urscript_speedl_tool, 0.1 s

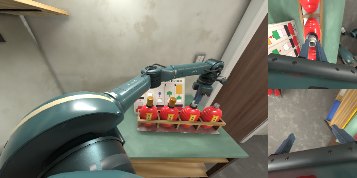R 456 243 -142, 0 100 0, -56 0 83, 110. L 373 342 413, 1 100 1, -34 1 -94, 20. Base. Head 56 32. Camera 587, 0 54 84, 100 0 0

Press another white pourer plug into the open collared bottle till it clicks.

speedl(in_tool([0.000, 0.000, 0.000, 0.00, 0.00, 0.00]), a=5) # right
rq_move(0) # right
speedl(in_tool([0.001, 0.001, 0.027, 0.00, 0.00, 0.00]), a=5) # left
rq_move(225) # left
set_base([0.000, 0.000, 0.00])
set_head([0.00, 0.00])
